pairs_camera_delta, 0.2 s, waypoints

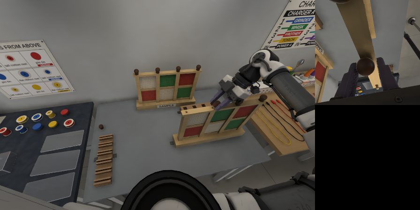R 260 -3 570, -46 66 60, 20 73 -65, 35. Base. Head 14 48. Camera 1452, 0 -67 -74

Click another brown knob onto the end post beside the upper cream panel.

position x=-1 y=+0 z=+0 rotation rx=+0.0 ry=-0.1 rz=+0.2 grip=+16 | base forward=+0 left=+0 turn_left=+0.0
